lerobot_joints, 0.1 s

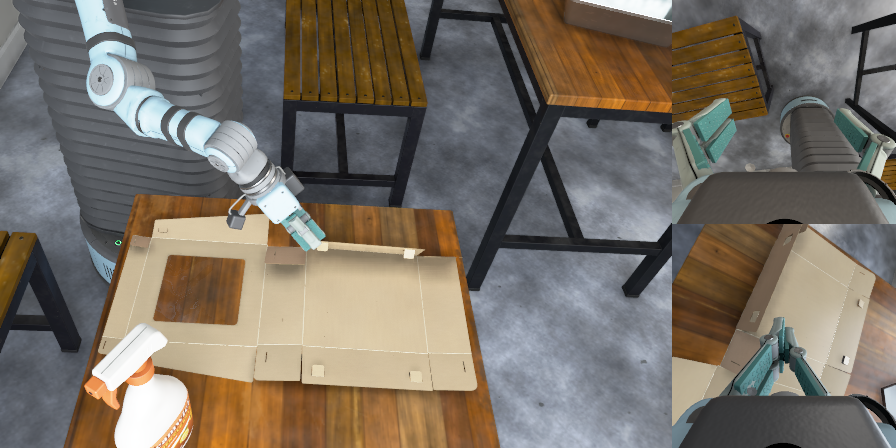R joints 31 47 58 57 -66 -60, 511 -527 822, 57 5 -82, 48 -83 29, 0. L joints 70 0 45 0 -115 0, 553 212 929, 0 0 -100, 0 -100 0, 120. Torso joints 289. Camera 582 -1193 1610, -3 67 -74, 98 15 10
{"right_j1.pos": 30.7, "right_j2.pos": 47.5, "right_j3.pos": 58.3, "right_j4.pos": 56.8, "right_j5.pos": -66.5, "right_j6.pos": -60.4, "right_grip.pos": 0, "left_j1.pos": 70.2, "left_j2.pos": 0.0, "left_j3.pos": 44.8, "left_j4.pos": 0.0, "left_j5.pos": -115.1, "left_j6.pos": 0.0, "left_grip.pos": 100, "t1.pos": 288.6}

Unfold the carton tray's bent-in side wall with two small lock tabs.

{"right_j1.pos": 31.5, "right_j2.pos": 49.1, "right_j3.pos": 61.4, "right_j4.pos": 57.1, "right_j5.pos": -69.6, "right_j6.pos": -58.1, "right_grip.pos": 0, "left_j1.pos": 70.6, "left_j2.pos": 0.0, "left_j3.pos": 44.7, "left_j4.pos": 0.0, "left_j5.pos": -115.4, "left_j6.pos": 0.1, "left_grip.pos": 100, "t1.pos": 266.8}
